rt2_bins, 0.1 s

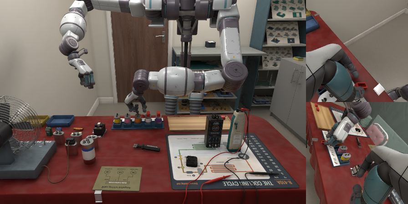R 374 -527 195, 1 -1 -100, 57 82 0, 10, tips 24 37 133, 26 80 136, 8 54 93. L 338 -230 62, -34 30 -89, 14 95 27, 14, tips 21 -33 153, 23 -82 155, 8 -54 93. Base. Camera 1438 65 600, -90 -18 -39, -19 98 -1

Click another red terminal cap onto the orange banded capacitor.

0 128 128 128 128 128 128 234 128 128 128 128 128 128 128 128 128 128 130 121 128 128 128 221 128 128 128 128 128 128 128 128 128 128 128 128
